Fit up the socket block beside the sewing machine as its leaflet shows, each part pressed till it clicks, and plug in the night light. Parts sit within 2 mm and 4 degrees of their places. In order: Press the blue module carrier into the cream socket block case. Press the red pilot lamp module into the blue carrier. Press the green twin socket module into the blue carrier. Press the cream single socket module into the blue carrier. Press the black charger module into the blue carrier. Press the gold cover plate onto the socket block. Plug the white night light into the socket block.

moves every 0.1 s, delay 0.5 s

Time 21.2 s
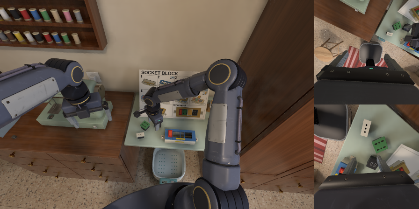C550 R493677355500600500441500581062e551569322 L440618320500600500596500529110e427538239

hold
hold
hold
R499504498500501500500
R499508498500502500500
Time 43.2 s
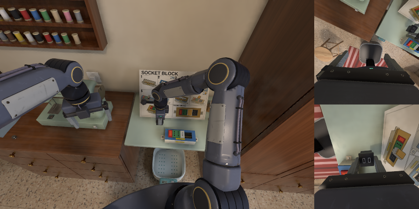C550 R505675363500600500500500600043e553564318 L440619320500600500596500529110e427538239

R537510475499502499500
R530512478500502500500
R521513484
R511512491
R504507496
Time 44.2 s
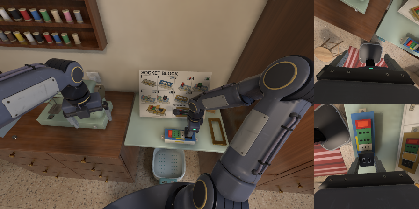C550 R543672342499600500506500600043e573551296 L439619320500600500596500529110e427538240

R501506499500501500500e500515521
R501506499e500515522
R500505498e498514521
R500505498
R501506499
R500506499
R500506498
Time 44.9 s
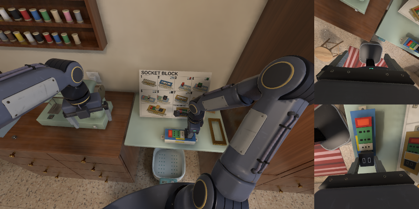C550 R544674342500600500507500600043e574552297 L439619320500600500596500529110e427538240

R500506498
R500506499
R500505499
R500505498
R500506498
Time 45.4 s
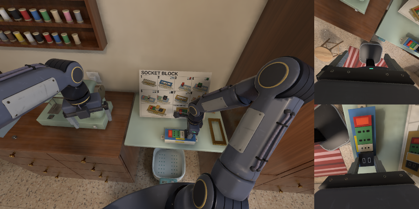C550 R544677342499600500507500600043e574554300 L439619320500600500596500529110e427538240

R500506499
R500506499
R501508499
R501510499
R500511498
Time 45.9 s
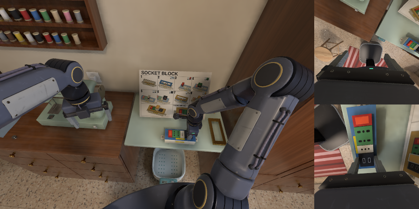C550 R544680341500600500507500600043e573555302 L439619320500600500596500529110e427538240

hold
hold
R500507498
R500503498
R500500498
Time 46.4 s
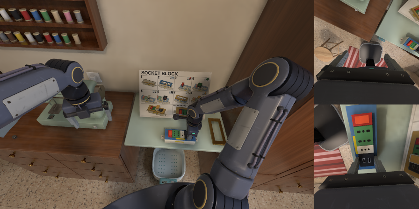C550 R544681342500600500507500600043e573556304 L439619321500600500596500529110e427538240

R500499498
R500498498
hold
hold
R499500497
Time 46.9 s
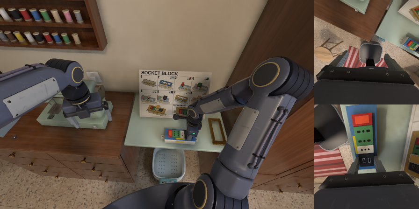C550 R544681342500600500507500600043e573556303 L439619321500600500596500529110e427538240

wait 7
R499500497500500500510
hold
hold
hold
R501499499
R502490500
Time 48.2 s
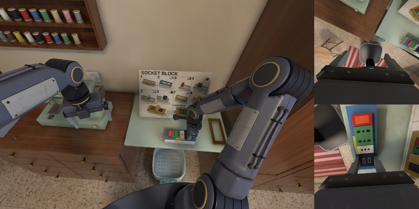C550 R544681341500600500507500600043e573556303 L439619320500600500596500529110e426538239

R504482500500502500500
R509482501500508500500
R516487503500515500540
R524496505500522500500
R530503507501528500500
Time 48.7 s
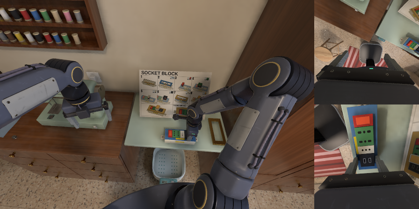C550 R544680341500600500507500600053e573555302 L439619320500600500596500529110e427538239

R533507508500531500500
R535508508500533500500
R536509508500534500500
R536509508500533500500
R536509508500534500500
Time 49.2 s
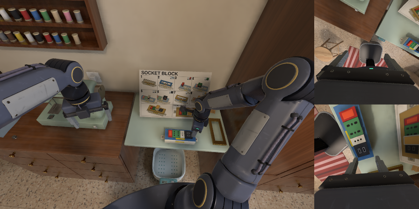C550 R552674344500600500534500594053e575552296 L439619320500600500596500529110e427538240

R534508508500533499500
R534508508500532499500
R533509507500531500500
R527511505501526500500
R521512504501519500500
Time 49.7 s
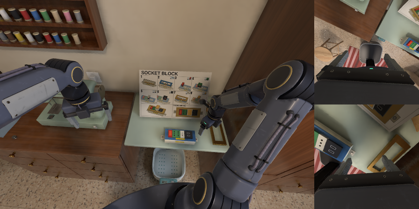C550 R571678349499600500584501555093e579555297 L439619320500600500596500529110e427538240

R513514502500511500500
R505514500500505500500
R501508498
hold
hold
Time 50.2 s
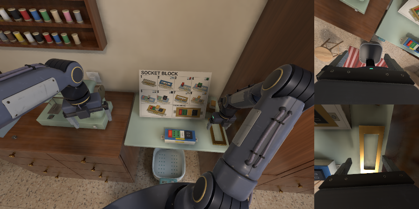C550 R588683354500600500600500502093e582560302 L439619320500600500596500529110e426538240

hold
hold
hold
hold
hold
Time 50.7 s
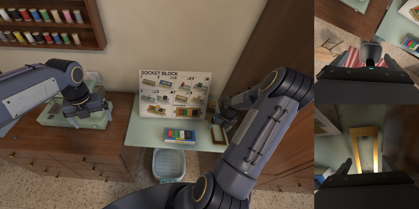C550 R590688355500600500600500494093e583564305 L439619320500600500596500529110e426538240

R499503498
R499506498500501500500
R500508498
R500508499
R500507499
R500507498500500500460
R501504498500500500460
R501501498501500500460
hold
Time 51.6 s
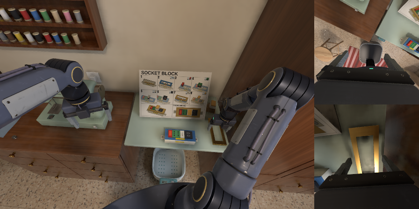C550 R590690355500600500600500493093e583565306 L439619320500600500596500529110e427538240

R500500498500500500460
R500500499500500500460
R500499499500500500490
R499492498500500500490
R498482498500498500490
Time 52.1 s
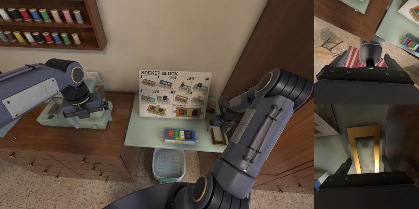C550 R590692355500600500600500493091e584567307 L439619320500600500596500529110e426538239

R492475496500493500500
R484471494500487500500
R473474491500479500500
R464478489500471500500
R460482488500468500500
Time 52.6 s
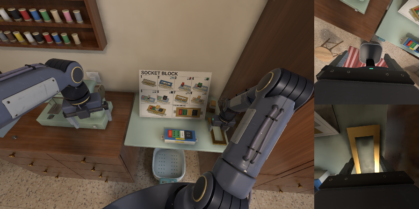C550 R590691355500600500600500493074e583565306 L439619320500600500596500529110e426538239

R459485488500467500500
R459488488500467500500
R458491489500468500500
R457495490500467500500e492508518
R457499490500467500500
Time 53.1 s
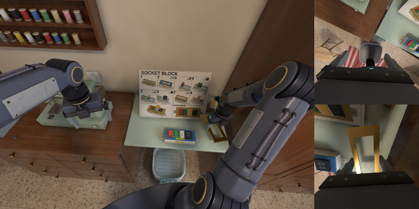C550 R579677352500600500597500526074e579555298 L439619320500600500596500529110e426538240

R457503491500468500500
R459506492500469500500
R464506493500474500500
R471505494500479500500
R481507496500486501500
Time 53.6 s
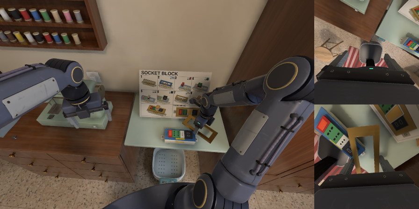C550 R555671346500600500563499578074e574550294 L439619320500600500596500529110e427538240

R491509497500493501500
R497506498500497500500
hold
hold
hold
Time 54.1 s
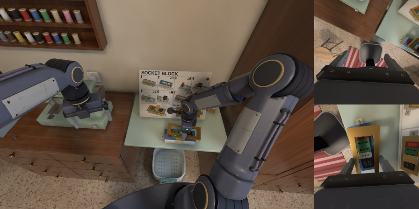C550 R535673343501600500514500599074e569552300 L439619320500600500596500529110e427538240

hold
hold
R501500499
hold
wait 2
R501502499502500500500
